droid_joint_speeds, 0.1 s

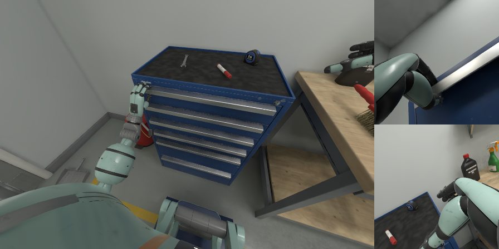R joints 58 60 -22 140 -131 86 -66, 503 -225 293, 60 63 -50, 77 -63 13, 96, tips 15 -12 123, 21 106 124, 4 106 125, -13 107 122. L joints -3 18 8 109 14 23 5, 564 339 79, 100 0 3, 3 1 -100, 12, tips 15 -36 123, 17 -63 124, 4 -63 124, -12 -63 121. Torso joints 288. Camera 124 23 396, 65 20 -73, 29 -96 0

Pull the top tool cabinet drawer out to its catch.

[0.00, 0.00, 0.01, 0.01, 0.01, 0.01, 0.01, 0.00, 0.000, 0.000, 0.000, 0.000, 0.000, 0.000, 0.000, 0.000, 0.000, 0.000, 0.000, 0.000, -0.13, -0.06, 0.06, 0.14, 0.02, -0.02, 0.00, 1.00, 0.000, 0.000, 0.000, 0.000, 0.000, 0.000, 0.000, 0.000, 0.000, 0.000, 0.000, 0.000, 0.000]
